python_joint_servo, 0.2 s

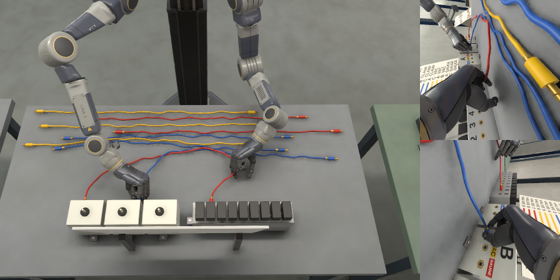R joints 27 92 -139 58 37 24 11, 687 -147 54, 71 3 -71, 0 100 5, 0, tips 19 36 124, 17 56 125, 6 44 69, -10 40 62, -21 39 56. L joints 28 19 -15 83 55 -68 -119, 583 204 19, 74 3 -68, -7 100 -4, 18, tips 15 -24 124, 15 -70 125, 6 -44 74, -10 -40 66, -21 -39 59. Torso joints 607. Base. Camera 1076 82 1202, -47 1 -88, 1 100 0
right.servo_j([0.467, 1.599, -2.420, 1.011, 0.651, 0.427, 0.195])
right.gripper.move(0.000)
right.move_thumb(0.019, 0.036, 0.124)
right.move_index(0.017, 0.056, 0.125)
right.move_middle(0.006, 0.044, 0.069)
right.move_ring(-0.010, 0.040, 0.062)
right.move_little(-0.021, 0.039, 0.056)
left.servo_j([0.491, 0.335, -0.269, 1.443, 0.954, -1.179, -2.084])
left.gripper.move(0.018)
left.move_thumb(0.015, -0.024, 0.124)
left.move_index(0.015, -0.070, 0.125)
left.move_middle(0.006, -0.044, 0.074)
left.move_ring(-0.010, -0.040, 0.066)
left.move_little(-0.021, -0.039, 0.059)
torso.move(0.607)
base.move(0.000, 0.000, 0.000)

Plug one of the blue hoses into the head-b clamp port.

right.servo_j([0.477, 1.586, -2.388, 1.000, 0.600, 0.414, 0.219])
right.move_thumb(0.019, 0.065, 0.110)
right.move_index(0.021, 0.029, 0.110)
right.move_middle(0.006, 0.044, 0.067)
right.move_ring(-0.010, 0.040, 0.060)
right.move_little(-0.021, 0.039, 0.054)
left.servo_j([0.491, 0.338, -0.269, 1.439, 0.955, -1.180, -2.085])
left.gripper.move(0.017)
left.move_thumb(0.015, -0.023, 0.124)
left.move_index(0.015, -0.067, 0.125)
left.move_middle(0.006, -0.043, 0.075)
left.move_ring(-0.010, -0.041, 0.066)
